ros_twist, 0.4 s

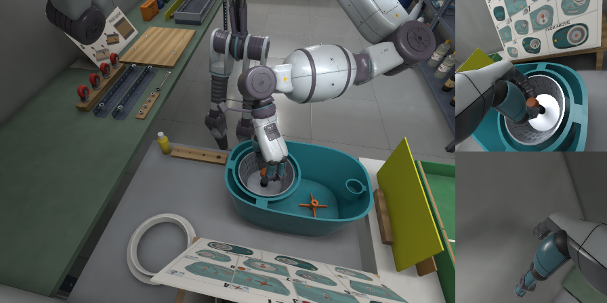R 727 -32 779, 68 60 -43, 70 -71 11, 119, tips 21 -14 152, 30 130 154, 6 130 155. L 569 325 166, 1 0 -100, -65 -76 -1, 19, tips 22 -38 153, 34 -78 155, 9 -77 154. Camera 973 385 749, -57 -26 -78, -38 92 -2

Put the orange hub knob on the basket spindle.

right_twist: {linear: {x: 0.000, y: 0.000, z: 0.000}, angular: {x: 0.00, y: 0.00, z: 0.00}}
right_gripper: {position: 0.119}
right_thumb: {thumb_x: 0.000, thumb_y: 0.000, thumb_z: 0.000}
right_index: {index_x: 0.000, index_y: 0.000, index_z: 0.000}
right_middle: {middle_x: 0.000, middle_y: 0.000, middle_z: 0.000}
left_twist: {linear: {x: 0.000, y: 0.001, z: -0.011}, angular: {x: 0.00, y: 0.00, z: 0.00}}
left_gripper: {position: 0.004}
left_thumb: {thumb_x: 0.000, thumb_y: 0.000, thumb_z: 0.000}
left_index: {index_x: 0.000, index_y: 0.000, index_z: 0.000}
left_middle: {middle_x: 0.000, middle_y: 0.000, middle_z: 0.000}
